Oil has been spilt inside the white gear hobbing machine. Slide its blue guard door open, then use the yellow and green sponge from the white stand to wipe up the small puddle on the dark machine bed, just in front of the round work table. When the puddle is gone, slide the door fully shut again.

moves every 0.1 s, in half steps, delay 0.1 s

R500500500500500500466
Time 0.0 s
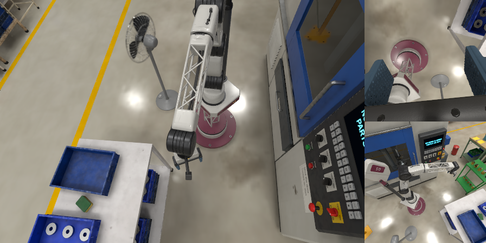C562 R481717310503599486405499469094e514643467

R512508506498494504500
R532522516494486512500
R553536527489478518500
R566544535487472522500
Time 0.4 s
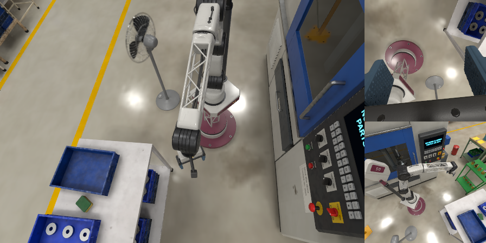C562 R485720312498599484408492463090e515643470

R574550539485464526500
R581554541484458529500
R587554545484454529500
R587552545486452528500
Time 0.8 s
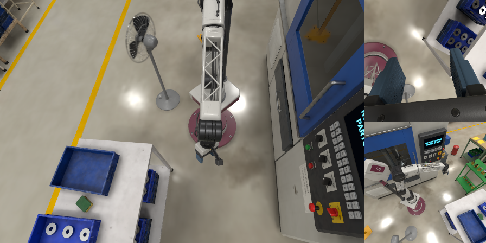C562 R501731321486595471425470441060e520642484

R585548543485450526500
R582548543486450525500
R581544544486450525500
R578542541485450524500
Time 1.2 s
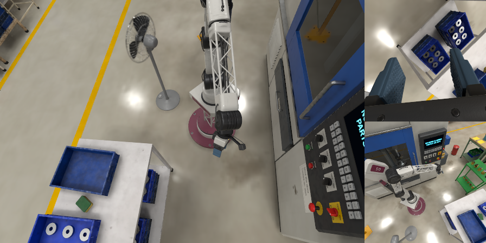C562 R519741330481587455457451424060e521643497

R576538538484450525500
R573538537485450526500
R569534538485450526500
R566532538486452528500
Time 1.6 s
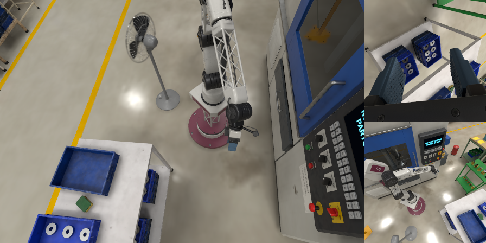C562 R536750339485577437502437422060e518645510

R566530535484452529500
R566528535486452531500
R565528536486454531500
R564528539487454532500
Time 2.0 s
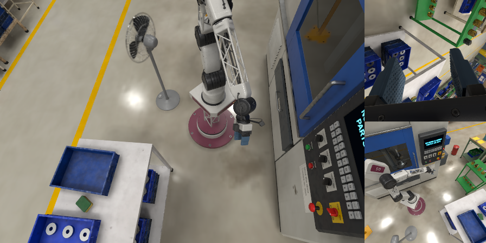C562 R549755346491568427537434435060e515648515

R564528539488454534500
R564526539491454534500e482520516
R566526538491454532500e481514512
R567528539491452532500e483514510
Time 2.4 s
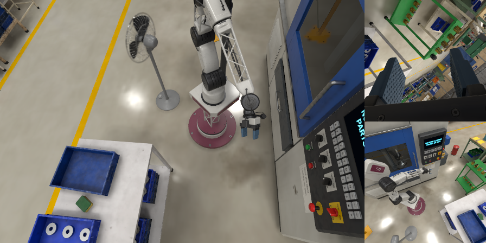C562 R562761354501561421571444458060e511653520

R566526541492450529500
R566524541492448523500
R564522539493446520500
R563520540493446518500
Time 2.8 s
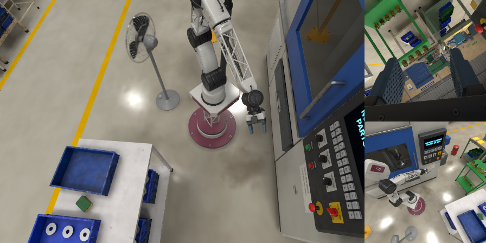C562 R576766362519557420590458491060e507657522

R563520540492444516500
R563520540489444516500
R560520540489444516500
R560518540489446516500
